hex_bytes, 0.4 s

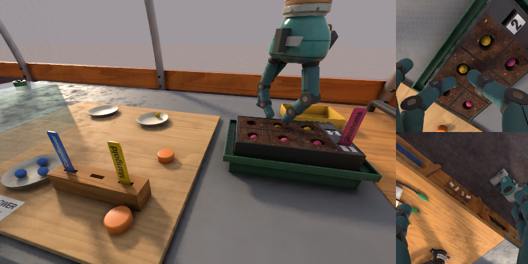R 516 -16 -196, 0 100 0, -89 0 -46, 126, tips 0 -75 146, 12 74 147, -12 74 147. L 153 123 302, 0 100 0, 39 0 -92, 40, tips 0 15 146, 12 -69 147, -12 -14 147. Base. Head 18 29. Camera 208, 0 48 88, 100 0 0

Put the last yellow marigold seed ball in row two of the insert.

8008008008008008000008008008008008008008008008006405A078D8068026CCAD080080E7FF800800800800800800800800800800800
